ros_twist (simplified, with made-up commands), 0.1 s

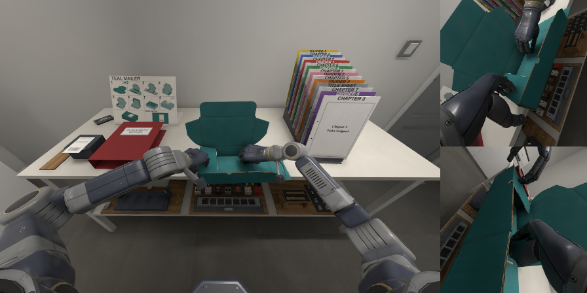R 592 -123 816, 47 13 -87, 15 96 23, 1, tips 10 40 122, 20 56 123, 4 57 124, -13 56 121, -27 58 109. L 488 86 878, 23 9 -97, -81 57 -15, 61, tips 15 -9 125, 21 -84 125, 5 -87 126, -12 -85 122, -28 -86 110. Base. Head 0 41. Camera 111 0 1331, 75 0 -66, 0 -100 0

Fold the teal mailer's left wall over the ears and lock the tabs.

right_twist: {linear: {x: 0.000, y: 0.000, z: 0.000}, angular: {x: 0.00, y: 0.00, z: 0.00}}
right_gripper: {position: 0.000}
right_thumb: {thumb_x: 0.000, thumb_y: 0.000, thumb_z: 0.000}
right_index: {index_x: 0.000, index_y: 0.000, index_z: 0.000}
right_middle: {middle_x: 0.000, middle_y: 0.000, middle_z: 0.000}
right_ring: {ring_x: 0.000, ring_y: 0.000, ring_z: 0.000}
right_little: {little_x: 0.000, little_y: 0.000, little_z: 0.000}
left_twist: {linear: {x: -0.003, y: -0.023, z: -0.006}, angular: {x: 0.03, y: -0.20, z: 0.60}}
left_gripper: {position: 0.053}
left_thumb: {thumb_x: 0.000, thumb_y: 0.000, thumb_z: 0.000}
left_index: {index_x: -0.003, index_y: 0.011, index_z: -0.003}
left_middle: {middle_x: 0.000, middle_y: 0.000, middle_z: 0.000}
left_ring: {ring_x: 0.000, ring_y: 0.010, ring_z: 0.000}
left_little: {little_x: 0.000, little_y: 0.000, little_z: 0.000}
cmd_vel: {linear: {x: 0.000, y: 0.000}, angular: {z: 0.00}}
head: {pan: 0.00, tilt: 0.00}
